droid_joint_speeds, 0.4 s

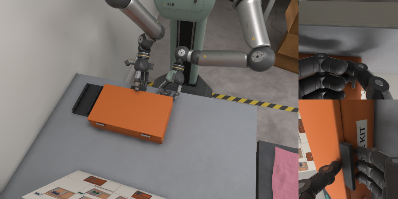R joints 113 -5 -146 138 -76 -58 61, 485 -135 83, 79 2 -62, -62 1 -79, 21, tips 0 -20 145, 23 18 147, 0 18 147, -23 18 147. L joints 70 27 -122 126 30 -90 -4, 475 23 26, 78 -8 -62, 9 100 -1, 0, tips 0 0 144, 23 -11 108, 0 -11 108, -23 -11 108. Torso joints 670. Base. Camera 1038 165 896, -51 -23 -83, -29 95 -9

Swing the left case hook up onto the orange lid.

[0.00, 0.00, 0.00, 0.00, 0.00, 0.00, 0.01, 0.84, 0.000, 0.000, 0.000, 0.000, 0.000, 0.000, 0.000, 0.000, 0.000, 0.000, 0.000, 0.000, -0.01, 0.03, 0.07, 0.05, -0.01, -0.03, -0.06, 1.00, 0.000, -0.002, 0.003, 0.000, 0.000, 0.000, 0.000, 0.000, 0.000, 0.000, 0.000, 0.000, 0.000, 0.000, 0.000, 0.000]
